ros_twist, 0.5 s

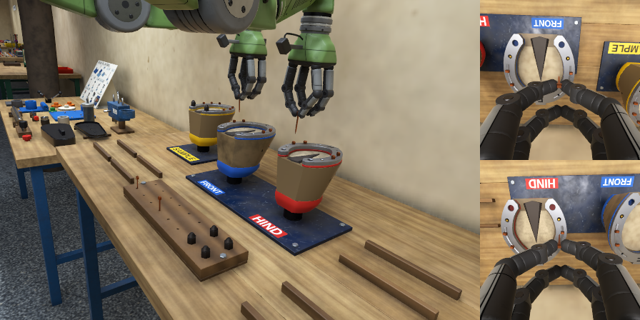R 587 -60 220, -1 0 -100, 0 100 0, 1, tips 19 -9 146, 18 8 146, -18 6 146, -18 -5 146. L 586 142 223, -1 0 -100, 0 100 0, 1, tips 18 7 147, 18 -10 146, -18 -4 146, -18 7 146. Base. Camera 58 -527 346, 58 74 -33, 80 -60 6

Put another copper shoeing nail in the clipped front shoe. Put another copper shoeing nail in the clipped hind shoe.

right_twist: {linear: {x: 0.081, y: -0.032, z: -0.036}, angular: {x: 0.00, y: 0.00, z: 0.00}}
right_gripper: {position: 0.000}
right_thumb: {thumb_x: 0.000, thumb_y: 0.000, thumb_z: 0.000}
right_index: {index_x: 0.000, index_y: 0.000, index_z: 0.000}
right_middle: {middle_x: 0.000, middle_y: 0.000, middle_z: 0.000}
right_ring: {ring_x: 0.000, ring_y: 0.000, ring_z: 0.000}
left_twist: {linear: {x: 0.084, y: -0.001, z: -0.040}, angular: {x: 0.00, y: 0.00, z: 0.00}}
left_gripper: {position: 0.000}
left_thumb: {thumb_x: 0.000, thumb_y: 0.000, thumb_z: 0.000}
left_index: {index_x: 0.000, index_y: 0.000, index_z: 0.000}
left_middle: {middle_x: 0.000, middle_y: 0.000, middle_z: 0.000}
left_ring: {ring_x: 0.000, ring_y: 0.000, ring_z: 0.000}
cmd_vel: {linear: {x: 0.000, y: 0.000}, angular: {z: 0.000}}
